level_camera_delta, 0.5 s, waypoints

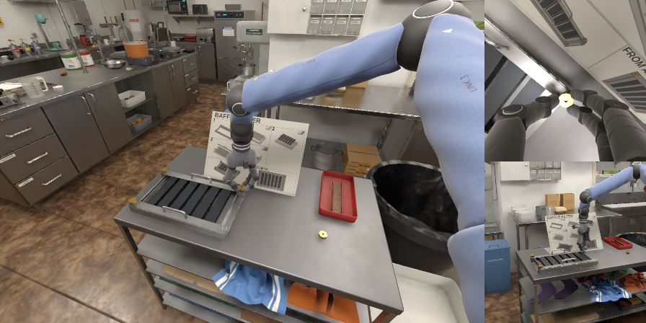R -4 570 628, -1 100 0, 95 1 32, 15, tips 0 -21 176, 15 18 177, -15 14 177. Head -9 35. Camera 634, 0 58 81, 100 0 0

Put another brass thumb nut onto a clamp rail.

R501503500499614500486t500509497i500491497m500499499
